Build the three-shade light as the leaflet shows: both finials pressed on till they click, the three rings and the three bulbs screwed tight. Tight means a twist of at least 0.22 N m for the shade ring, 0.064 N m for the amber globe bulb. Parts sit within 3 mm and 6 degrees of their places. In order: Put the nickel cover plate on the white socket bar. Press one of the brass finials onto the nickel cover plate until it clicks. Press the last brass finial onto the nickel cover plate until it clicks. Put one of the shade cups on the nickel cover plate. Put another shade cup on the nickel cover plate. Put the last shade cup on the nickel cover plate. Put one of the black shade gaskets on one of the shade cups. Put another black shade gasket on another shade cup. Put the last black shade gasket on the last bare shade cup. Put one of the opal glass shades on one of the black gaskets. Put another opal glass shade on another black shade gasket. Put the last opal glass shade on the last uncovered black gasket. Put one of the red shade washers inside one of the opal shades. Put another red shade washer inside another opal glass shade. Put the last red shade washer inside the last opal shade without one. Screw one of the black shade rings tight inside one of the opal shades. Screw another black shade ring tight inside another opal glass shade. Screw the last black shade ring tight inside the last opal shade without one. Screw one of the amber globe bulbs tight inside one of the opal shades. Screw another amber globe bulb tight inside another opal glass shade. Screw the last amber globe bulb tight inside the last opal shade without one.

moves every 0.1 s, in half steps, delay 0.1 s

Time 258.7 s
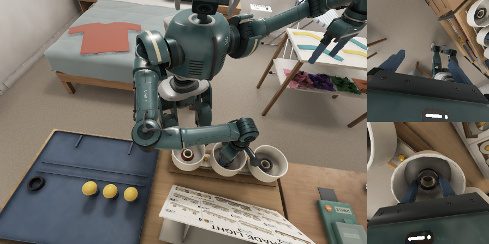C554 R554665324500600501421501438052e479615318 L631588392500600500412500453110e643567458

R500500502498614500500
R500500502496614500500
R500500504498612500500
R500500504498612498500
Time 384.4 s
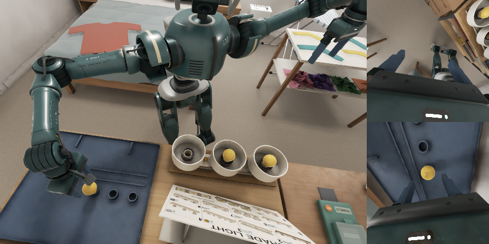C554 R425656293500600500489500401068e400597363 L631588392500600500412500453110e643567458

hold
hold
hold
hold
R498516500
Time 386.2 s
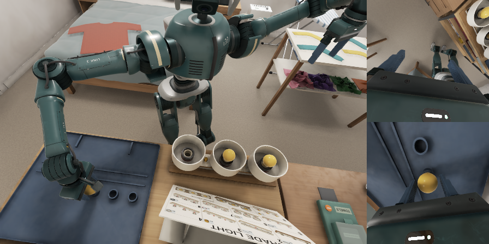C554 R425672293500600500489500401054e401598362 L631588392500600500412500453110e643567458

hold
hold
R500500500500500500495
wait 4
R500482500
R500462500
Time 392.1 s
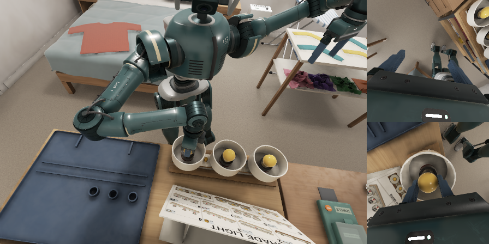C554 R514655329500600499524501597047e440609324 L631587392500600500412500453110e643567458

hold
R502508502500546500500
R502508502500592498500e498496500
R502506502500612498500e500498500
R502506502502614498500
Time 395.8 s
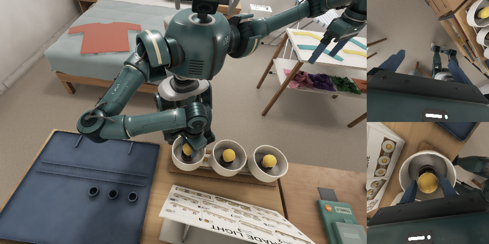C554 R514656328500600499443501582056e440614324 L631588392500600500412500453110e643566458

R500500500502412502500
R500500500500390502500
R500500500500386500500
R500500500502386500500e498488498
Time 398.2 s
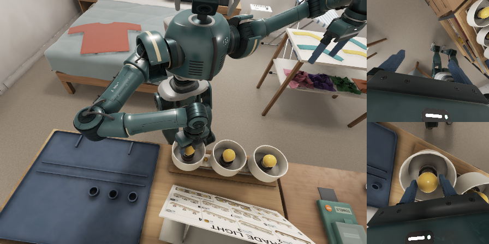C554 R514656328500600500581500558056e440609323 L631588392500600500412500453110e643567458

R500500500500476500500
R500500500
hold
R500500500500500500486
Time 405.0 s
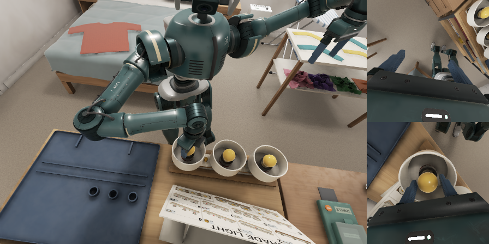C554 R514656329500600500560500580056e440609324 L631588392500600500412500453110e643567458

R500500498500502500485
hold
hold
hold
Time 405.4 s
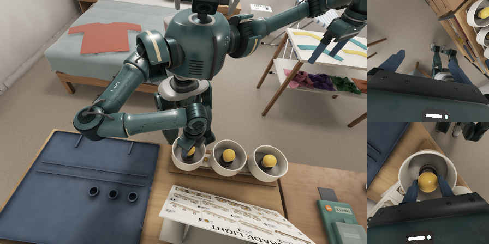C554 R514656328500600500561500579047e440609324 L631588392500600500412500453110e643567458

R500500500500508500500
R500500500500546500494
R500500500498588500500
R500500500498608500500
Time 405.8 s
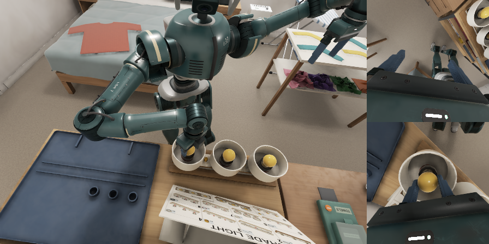C554 R514656328500600500577500563046e440609324 L631588392500600500412500453110e643567458

R500500500498612500500
R500500500498614500500e500496498
R500500500498614500500
R500500500500612498500
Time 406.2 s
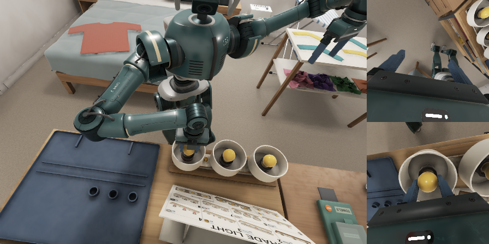C554 R514656328500600500599500485046e440610324 L631588392500600500412500453110e643567458

R500500500500612498500
R502500500498614498500
R502500500498614498500
R502500500498614498500
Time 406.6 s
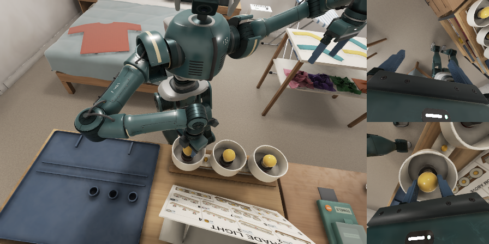C554 R514657328499600500556501417046e440611324 L631587392500600500412500453110e643567458

R502500500498614498500
R502500500496612498500
R502500500496612498500
R502500498496614500500e502498500
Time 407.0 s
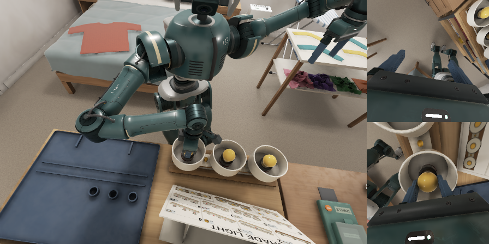C554 R514657329500600501476501403047e440612324 L631587392500600500412500453110e643567458

R502500498496614500500
R502500498496614500500
R502500498496614500500
R502500498498612500500
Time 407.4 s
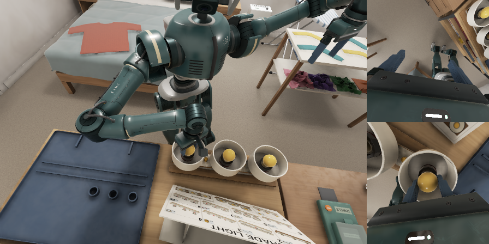C554 R514657329500600500411501454046e440612324 L631588392500600500412500453110e643567458

R502500498498612500500
R502500498498614500500e502498498
R500500498498614500500
R500500498498614500500
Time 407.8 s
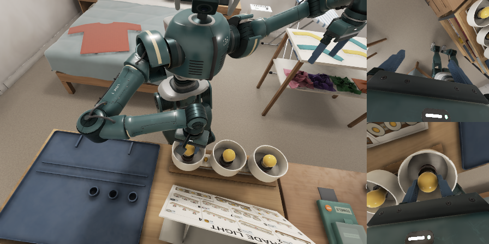C554 R514657329500600500406500535046e440613324 L631588392500600500412500453110e643567458

R500500498498606500500
R500500498498566500500
R500500498500524500500
hold
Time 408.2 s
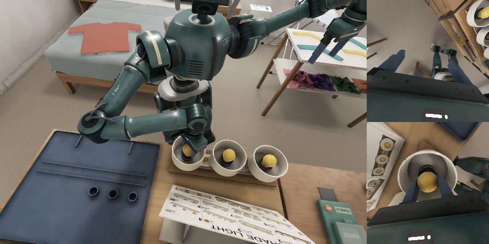C554 R514657329500600500443500582046e441614324 L631587392500600500412500453110e643567458

hold
R500500498498500500514
R500500498498500500510
hold
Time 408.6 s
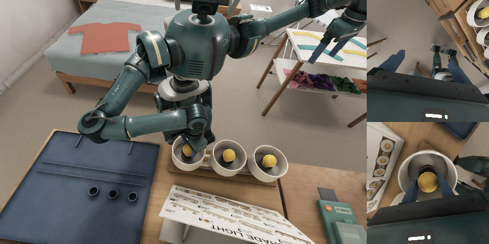C554 R514657328500600499443500582057e441614324 L631588392500600500412500453110e643567458

hold
R500500502500474500500
R500500500502430500500
R500500500502398502500
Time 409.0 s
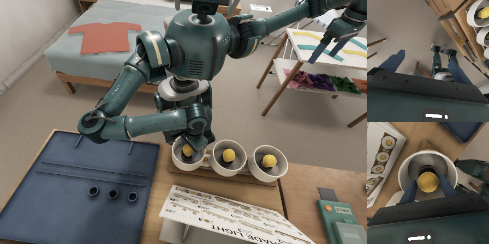C554 R514657328500600499432501574056e441614324 L631588392500600500412500453110e643567458

R500500500500388502500
R500500500500388500500
R500500500502388500500e496490500
R498500500502386500500
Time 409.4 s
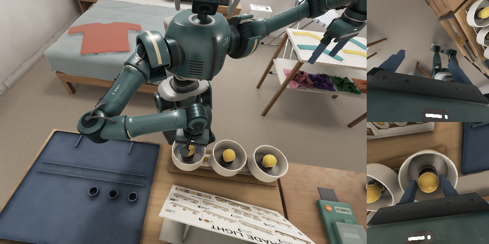C554 R514657328500600499400500501056e441614324 L631588392500600500412500453110e643567458

R500500500502386500500
R500500500500386502500
R500498500500388502500
R500500500502388500500
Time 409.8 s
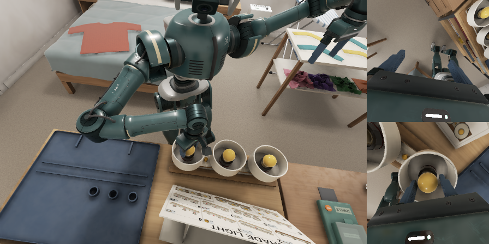C554 R514657328500600500433499426056e440612324 L631588392500600500412500453110e643567458

R500500500502386500500
R500500500500386500500
R500500500500386500500e498492500
R500500500502386502500
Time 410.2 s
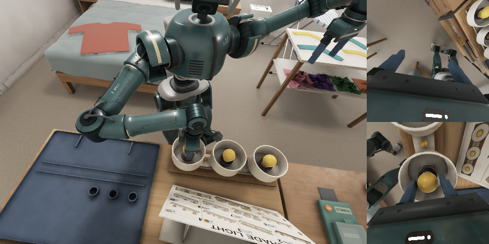C554 R514657328500600499510499400056e440612324 L631588392500600500412500453110e643567458

R500500500502388502500
R500500500502388500500
R500500500502386500500
R500500500500386500500
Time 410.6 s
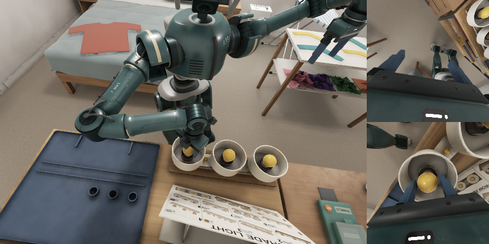C554 R514657328500600500586500449056e440611324 L631588392500600500412500453110e643566458

R500500500500388500500e498488498
R500500500500388502500
R500500500502386502500
R500500500502386502500
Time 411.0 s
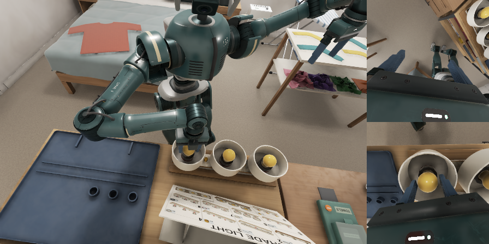C554 R514657328500600499598500520056e440609324 L631588392500600500412500453110e643567458

R500500500502386500500
R500500500500412500500
R500500500500456500500
hold
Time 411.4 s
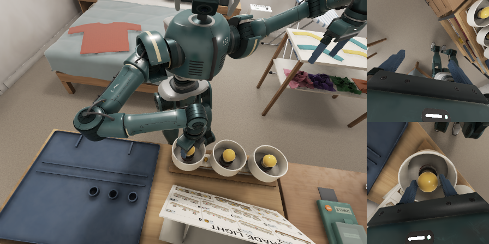C554 R514657328500600500562500579056e440609324 L631587392500600500412500453110e643567458

hold
R500500500500502500497
hold
R500500500500500500497
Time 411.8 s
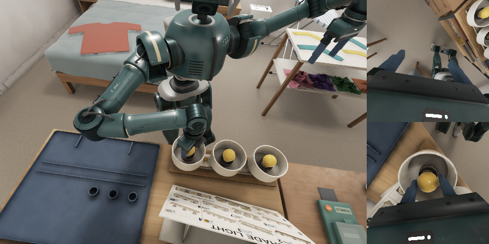C554 R514657328500600500561500580053e440609324 L631588392500600500412500453110e643567458

hold
R500500500500500500497
hold
R500500500500500500497
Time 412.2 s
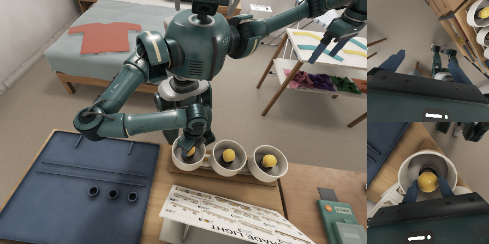C554 R514657328500600500560500580047e440609324 L631588392500600500412500453110e643567458

hold
R500500500500508500497
R500500500500546500500
R500500500498588500500
R500500500498610500500
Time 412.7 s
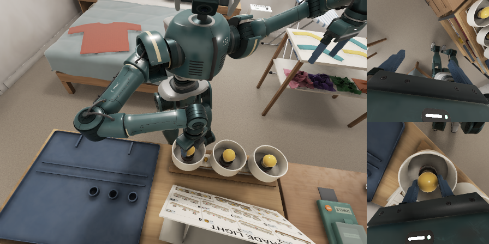C554 R514657328500600500583500556047e440610324 L631588392500600500412500453110e643567458

R500500500498614500500e502500500
R500500500500614498500
R500500500500612498500
R500500500498612500500
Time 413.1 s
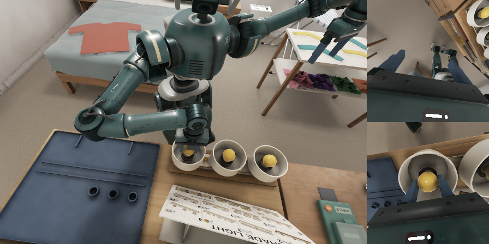C554 R514657328500600500599500486047e440610324 L631588392500600500412500453110e643566458

R500500500498614500500
R502500500498614498500e502500500
R502500500498614498500
R502500500498614498500
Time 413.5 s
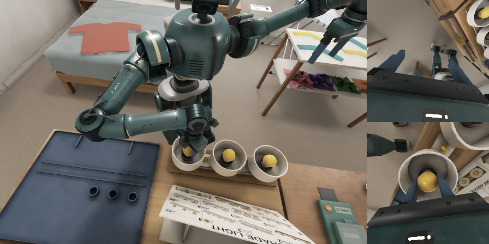C554 R514657328499600500547500411047e440611324 L631588392500600500412500453110e643567458

R502500500498612498500
R502500500498612498500
R502500500498614498500e498500500
R502502500498614498500
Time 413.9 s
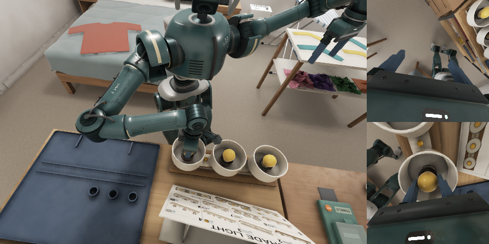C554 R514657329500600500476500403047e440612324 L631588392500600500412500453110e643567458

R502500498498614498500
R502500498498614500500
R502500498498614500500
R500500500498612500500
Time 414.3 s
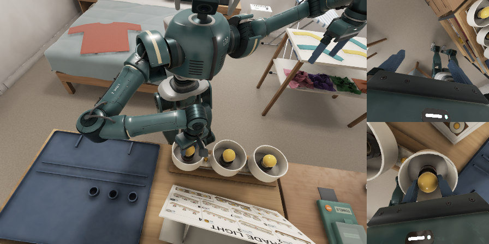C554 R514657328500600500412500453048e440613324 L631587392500600500412500453110e643567458

R500502502500614498500
R500502504500616498500e500498500
R500502500498616500500
R502500502500614500500
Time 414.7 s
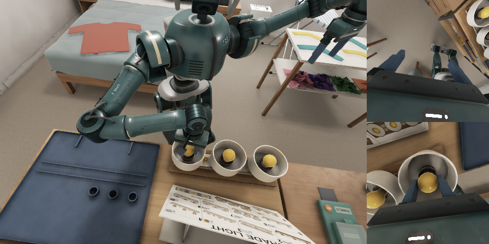C554 R514657328500600499410500544048e440613324 L631588392500600500412500453110e643567458

R502500502500606498500
R500500498500570498500
hold
R500500500500506500500
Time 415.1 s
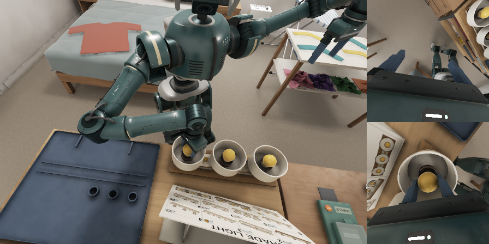C554 R514657328500600500442500582047e440614324 L631587392500600500412500453110e643567458

hold
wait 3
R500500500500500500521
hold
hold
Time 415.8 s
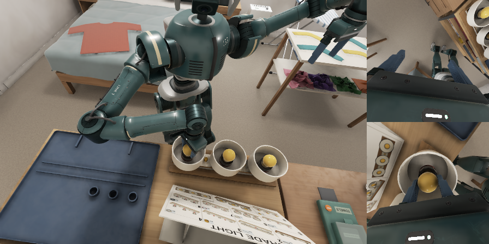C554 R514657328500600500443500582052e440614324 L631588392500600500412500453110e643567458

hold
hold
hold
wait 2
R500486500
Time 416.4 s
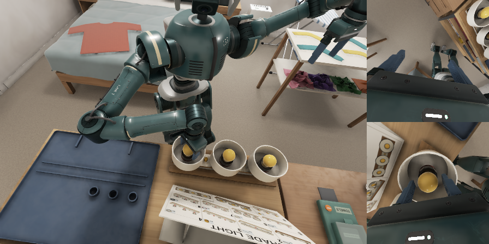C554 R514657328500600500443500582068e440614324 L631588392500600500412500453110e643567458

R500468500
R500446500
R494434500e500458494
R466434499e469448508
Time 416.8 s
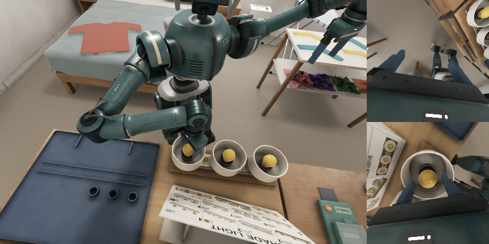C554 R514651328500600500443500582068e441612324 L631588392500600500412500453110e643567458

R434446499e434456529
R412466499e417476546
R402484499e408486563
R402494499
